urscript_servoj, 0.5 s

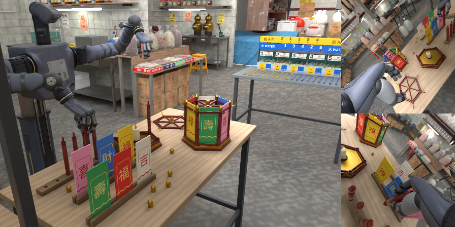R joints 99 74 -100 113 74 -55 30, 529 -319 217, 0 0 -100, 97 26 0, 11, tips 15 30 124, 23 55 125, 7 58 125, -10 41 60, -21 40 54. L joints 92 77 -54 111 101 -88 7, 448 337 413, 0 0 -100, -87 50 0, 40, tips 15 -19 125, 24 -75 126, 6 -74 125, -10 -40 66, -22 -39 59. Torso joints 731. Base. Camera 1222 -1136 652, -36 87 -34, 93 38 -1
servoj([1.7224, 1.2972, -1.7397, 1.9749, 1.2974, -0.9555, 0.5156]) # right
rq_move(225) # right
set_thumb([0.015, 0.030, 0.124]) # right
set_index([0.023, 0.055, 0.125]) # right
set_middle([0.007, 0.058, 0.125]) # right
set_ring([-0.010, 0.041, 0.060]) # right
set_little([-0.021, 0.040, 0.054]) # right
servoj([1.6098, 1.3518, -0.9445, 1.9317, 1.7619, -1.5441, 0.1246]) # left
rq_move(149) # left
set_thumb([0.015, -0.019, 0.125]) # left
set_index([0.024, -0.075, 0.126]) # left
set_middle([0.006, -0.074, 0.125]) # left
set_ring([-0.010, -0.040, 0.066]) # left
set_little([-0.022, -0.039, 0.059]) # left
set_torso([0.731])
set_base([0.000, 0.000, 0.0000])

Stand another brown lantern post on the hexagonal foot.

servoj([1.7236, 0.9323, -1.7294, 1.8481, 1.2034, -1.0179, 0.7870]) # right
rq_move(255) # right
set_thumb([0.015, 0.036, 0.123]) # right
set_index([0.024, 0.053, 0.125]) # right
set_middle([0.007, 0.055, 0.124]) # right
set_little([-0.021, 0.040, 0.055]) # right
servoj([1.6142, 1.3490, -0.9423, 1.9275, 1.7640, -1.5502, 0.1249]) # left
set_index([0.024, -0.074, 0.126]) # left
set_little([-0.021, -0.039, 0.059]) # left
set_torso([0.728])
set_base([0.000, 0.000, -0.0005])
